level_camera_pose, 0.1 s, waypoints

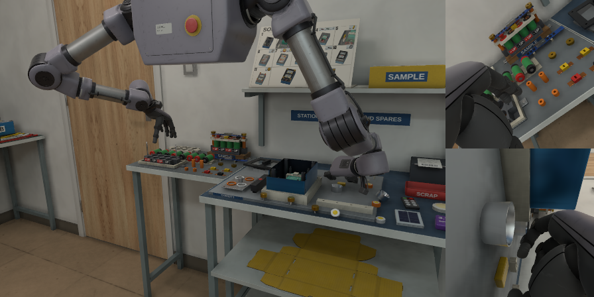R 432 416 1189, 34 59 73, -85 -15 51, 23, tips 15 20 108, 23 73 110, 5 43 74, -11 40 66, -27 38 60. L -249 273 1355, 0 100 0, -49 0 -87, 96, tips 15 12 123, 26 -105 124, 5 -106 125, -16 -106 122, -40 -102 103. Base. Camera 451, -1 23 97, 100 3 0
R608604547534559573415485551023t500500500i500500500m500500500r500500500l500500500 L438568589500600500451500413096t500500500i500500500m500500500r500500500l500500500 B500500500

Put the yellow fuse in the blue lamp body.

R608607547535559573416485552022m500500499l500501500
